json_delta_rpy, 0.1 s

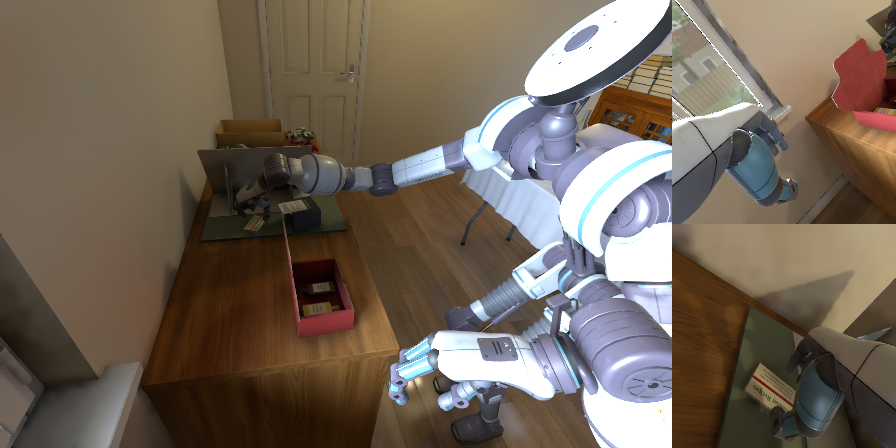R 897 -401 51, -8 -20 -98, 94 -35 -1, 41, tips 22 16 146, 22 100 148, 8 54 93. L 567 422 254, 31 -6 -95, -91 25 -32, 52, tips 21 -22 153, 30 -94 154, 6 -94 154. Base. Camera 752 654 726, -13 -82 -56, -99 13 4

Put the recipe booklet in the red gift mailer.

{"right": {"position": {"x": -0.3, "y": -0.1, "z": -7.2}, "grip": 0.34}}
